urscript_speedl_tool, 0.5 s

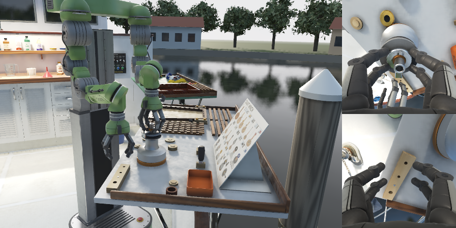R -202 464 1000, 0 100 0, 94 0 33, 53, tips 18 -34 147, 18 34 147, -18 34 146, -18 -34 147. L -77 395 1124, 0 100 0, 79 0 -62, 38, tips 19 27 146, 18 -27 146, -18 -27 146, -18 28 146. Base. Camera 549, 1 28 96, 100 -2 0

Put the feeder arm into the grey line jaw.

speedl(in_tool([0.000, 0.000, 0.000, 0.00, 0.00, 0.00]), a=5) # right
rq_move(148) # right
set_thumb([0.000, 0.000, 0.000]) # right
set_index([0.000, 0.000, 0.000]) # right
set_middle([0.000, 0.000, 0.000]) # right
set_ring([0.000, 0.000, 0.000]) # right
speedl(in_tool([0.009, 0.001, -0.010, 0.00, 0.00, -0.03]), a=5) # left
rq_move(142) # left
set_thumb([-0.001, 0.007, 0.002]) # left
set_index([0.000, -0.015, 0.002]) # left
set_middle([0.000, -0.018, 0.002]) # left
set_ring([0.000, 0.015, 0.002]) # left
set_base([0.000, 0.000, 0.000])
